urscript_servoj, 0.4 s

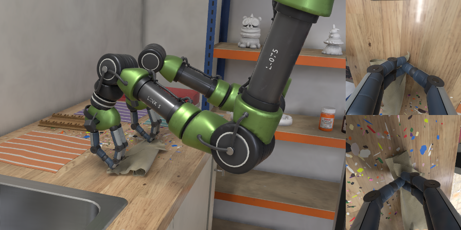R joints -15 7 108 -8 -93 -163, 482 -119 945, -29 0 -96, -96 7 29, 0, tips 0 -6 146, 12 3 147, -12 4 147. L joints -17 8 106 -7 -89 -165, 496 101 944, -25 0 -97, 97 0 -25, 0, tips 0 6 145, 12 -3 147, -12 -3 147. Torso joints 697. Base. Camera 86 950 1330, 28 -92 -27, -95 -30 5
servoj([-0.2639, 0.1232, 1.8806, -0.1461, -1.6188, -2.8514]) # right
rq_move(255) # right
set_thumb([0.000, -0.006, 0.146]) # right
set_index([0.012, 0.003, 0.147]) # right
set_middle([-0.012, 0.004, 0.147]) # right
servoj([-0.2882, 0.1412, 1.8511, -0.1180, -1.5611, -2.8815]) # left
rq_move(255) # left
set_thumb([0.000, 0.006, 0.145]) # left
set_index([0.012, -0.003, 0.147]) # left
set_middle([-0.012, -0.003, 0.147]) # left
set_torso([0.697])
set_base([0.000, 0.000, 0.0000])

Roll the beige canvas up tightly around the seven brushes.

servoj([-0.2592, 0.1341, 1.8402, -0.1442, -1.5983, -2.8524]) # right
set_thumb([0.000, 0.012, 0.136]) # right
set_index([0.012, -0.011, 0.140]) # right
set_middle([-0.012, -0.012, 0.140]) # right
servoj([-0.2884, 0.1370, 1.8255, -0.1256, -1.5268, -2.8715]) # left
set_thumb([0.000, -0.011, 0.136]) # left
set_index([0.012, 0.011, 0.140]) # left
set_middle([-0.012, 0.011, 0.140]) # left
